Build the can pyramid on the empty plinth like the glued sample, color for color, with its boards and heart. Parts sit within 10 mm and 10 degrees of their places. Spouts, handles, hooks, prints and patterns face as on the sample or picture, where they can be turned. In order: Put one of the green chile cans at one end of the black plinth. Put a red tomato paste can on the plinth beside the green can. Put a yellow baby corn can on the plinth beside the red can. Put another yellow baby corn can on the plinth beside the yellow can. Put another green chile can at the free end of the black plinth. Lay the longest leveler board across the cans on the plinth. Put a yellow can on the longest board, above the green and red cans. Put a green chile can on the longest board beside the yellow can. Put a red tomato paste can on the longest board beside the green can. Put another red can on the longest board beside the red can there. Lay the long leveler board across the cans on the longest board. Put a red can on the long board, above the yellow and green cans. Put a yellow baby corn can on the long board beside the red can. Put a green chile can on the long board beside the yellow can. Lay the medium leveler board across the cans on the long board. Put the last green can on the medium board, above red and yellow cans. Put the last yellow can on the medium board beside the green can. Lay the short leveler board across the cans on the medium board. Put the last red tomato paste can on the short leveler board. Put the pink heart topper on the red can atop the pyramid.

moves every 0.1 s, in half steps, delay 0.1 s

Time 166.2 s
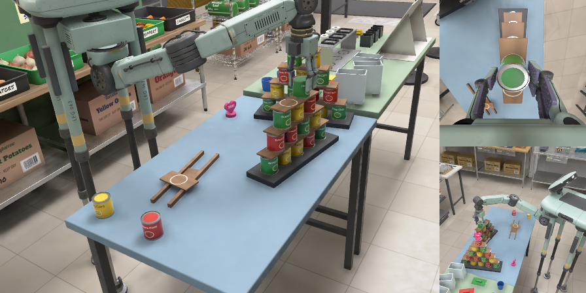C529 R553626574500600500572500431061e469589551

hold
hold
R500490500
R500474500
R494456499
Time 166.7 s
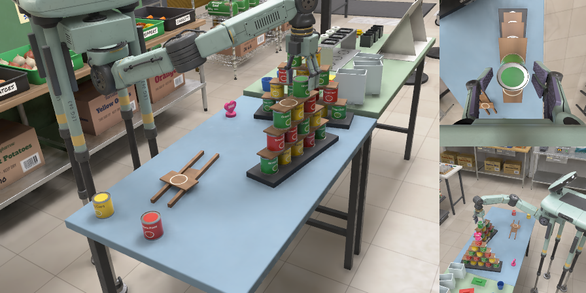C529 R553625574500600500572500431076e469589552

R485444495
R462448483500502500500
R432464471500506500500
R408484459500512502500
R398500455500520502500
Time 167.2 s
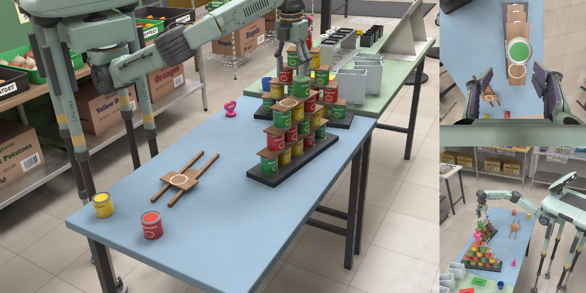C529 R542613569501600500570499429076e463583548

R400512457502524500500e411508423
R398520457502526500500e407516428
R397524455502526502500e404514438
R398528455502528502500
R400530457502528502500
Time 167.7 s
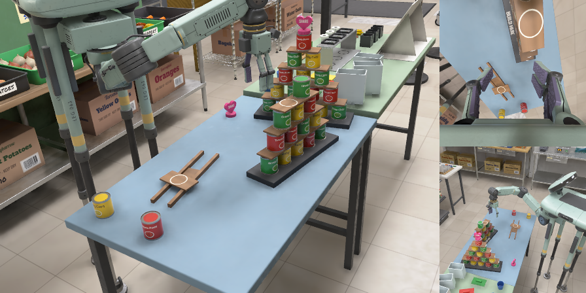C529 R515617557501600499552499415076e438584528

R402532458502526502500
R400534457502528502500
R400536457502528502500
R402536458500528502500
R404540458500528502500
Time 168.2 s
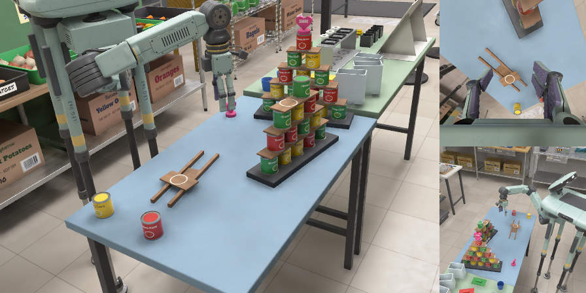C529 R489626546501600500529500404076e409588518

R404540458502526502500e386512501
R404540458502526502500e381498515
R404540458500528500500e384506521
R404542460500528500500
R406540460502526502500
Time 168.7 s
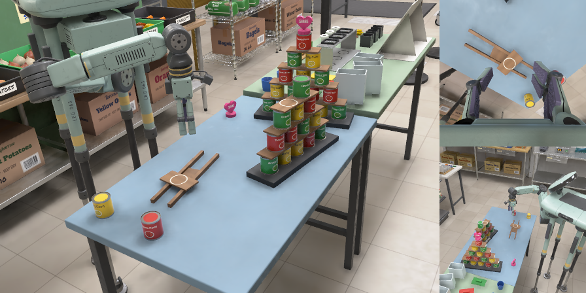C529 R463637534501600500504500400076e378591519

R404540458502526502500
R406540458500526502500
R406540458500526502500
R404540460500526500500
R406540460500526500500
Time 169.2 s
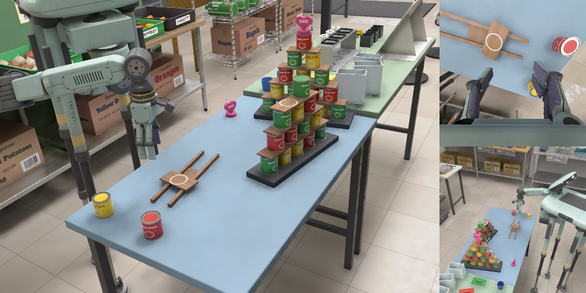C529 R437648523500600501480501402076e351600529

R406542458500528502500
R406544458500528502500
R408544461500522502500
R413544464498516502500
R425544468498512502500
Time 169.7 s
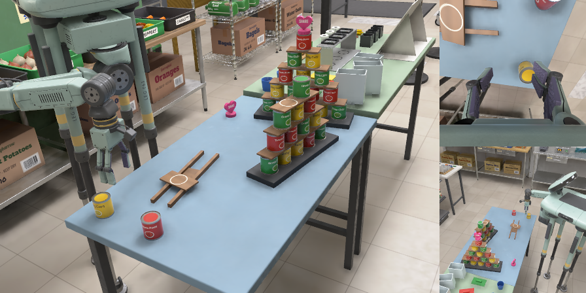C529 R412659512500600501458501409076e331609545

R445538476
R464530483500502500500
R481522490
R491514496
R498506500500500502500
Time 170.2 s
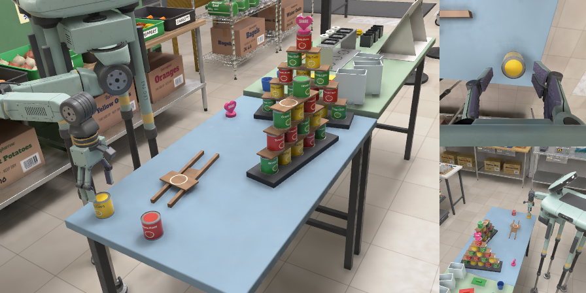C529 R401668507500600500454500411076e324616554

hold
hold
hold
R500512500
R500528500e498522500
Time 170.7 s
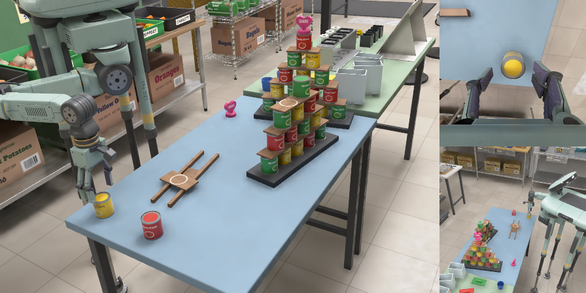C529 R401668507500600500454500411076e324616554

R500540500
R500542500
R500534500
R500520500
R500510500
